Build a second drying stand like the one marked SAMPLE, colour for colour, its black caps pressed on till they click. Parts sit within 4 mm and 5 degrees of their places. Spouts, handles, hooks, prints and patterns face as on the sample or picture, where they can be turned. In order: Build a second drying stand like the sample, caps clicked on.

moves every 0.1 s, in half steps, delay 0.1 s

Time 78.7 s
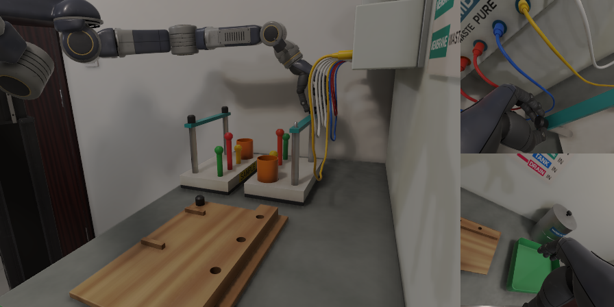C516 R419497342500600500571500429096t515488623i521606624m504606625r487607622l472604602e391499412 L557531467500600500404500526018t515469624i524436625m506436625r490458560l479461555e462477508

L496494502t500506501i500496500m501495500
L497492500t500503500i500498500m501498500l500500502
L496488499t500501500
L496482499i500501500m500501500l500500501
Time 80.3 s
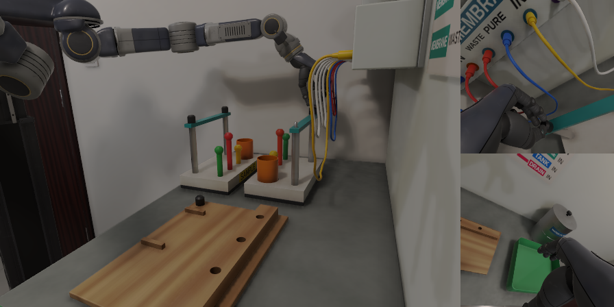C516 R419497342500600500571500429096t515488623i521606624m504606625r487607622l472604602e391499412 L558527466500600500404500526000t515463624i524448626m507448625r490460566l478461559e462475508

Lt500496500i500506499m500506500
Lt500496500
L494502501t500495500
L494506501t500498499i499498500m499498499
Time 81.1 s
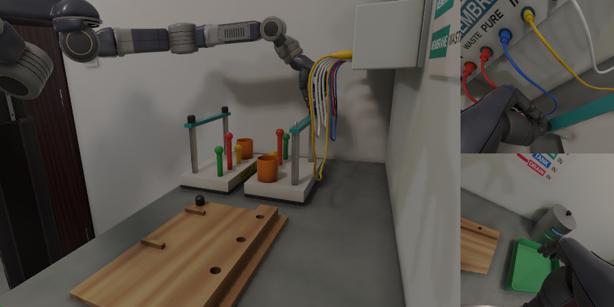C516 R418497342500600500571500429096t515488623i521606624m504606625r487607622l472604602e391499412 L558528466501600500404501526000t514461625i523452625m506452623r490460566l478461559e462477508

L496540502t505465483i496513493m499512494
L498548503t505465482i496513493m499512494r500500497l501499497
L500548503t505471486i496511494m499512495r500500497l501500497
L502544504t504477490i497509496m499510497
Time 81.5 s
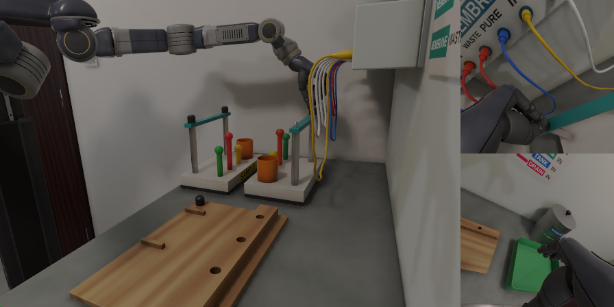C516 R417496341500600500571500429096t515488623i521606624m504606625r487607622l472604602e391499411 L557528466502600500404502526000t514458624i523454624m506455622r490460562l479460556e462478507

L503528507t503483494i498507497m499507499r500500497l500500498
L501510506t502488496i498504498m499503500r500499498
L500492503t501492498i498501500m500500501r500499499
L499480502t500498499i499496501m502493502r500499502l500500501e497484500
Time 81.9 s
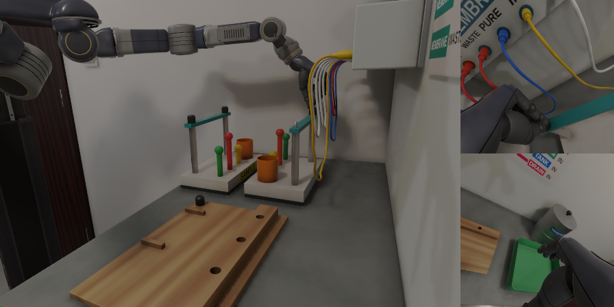C516 R419497342500600500571500429096t515488623i521606624m504606625r487607622l472604602e391499411 L558528466500600500404500526000t515460625i524454624m505456624r490459560l479460554e462477507

L496480502i500496501r500500503l500500503
Lt500497499r500500504l500500504
Lt501487496i499506498m500506499r500500502l500500502
Lt502486495i498507497m499507498r499500500l501500500
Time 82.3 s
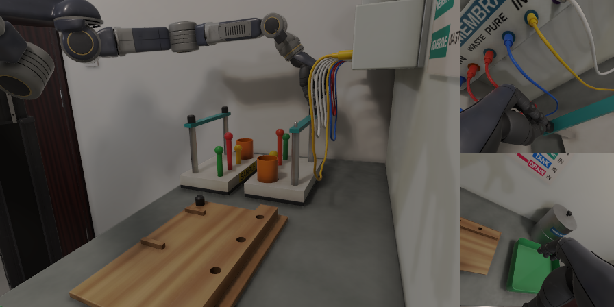C516 R418497342500600500571500429096t515488623i521606624m504606625r487607622l472604602e391499412 L558526467500600500404500526000t515459624i523453625m506453624r490459564l478460558e462475508

Lt502485495m499507498r500500498l501500498
Lt500499500i500497501m500496501
Lt501492497i499500499m501498499r501500500l501500500
Lt500497499i499499500m501497500r500500499l500500499
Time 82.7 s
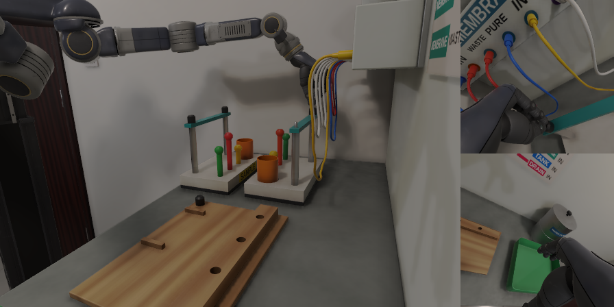C516 R419497342500600500571500429096t515488623i521606624m504606625r487607622l472604602e391499412 L558526466500600500404500526000t515459625i524451625m506452624r490459562l479460556e462475508

Li499500500r499500500l500500501
Lt500497499r499500500l500500499
Li500502499m499499500r500499500
Lt500497498e499484494
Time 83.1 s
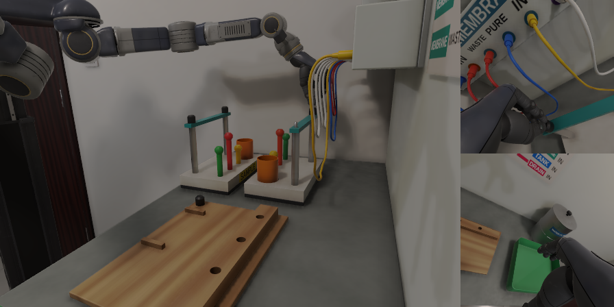C516 R419497342500600500571500429096t515488623i521606624m504606625r487607622l472604602e391499412 L558526466500600500404500526000t515458624i524450626m506451624r490459562l479460556e462475508

Lr500500499e502472490
Lr500500499e501470488
L496496499e502472487
Le502476487
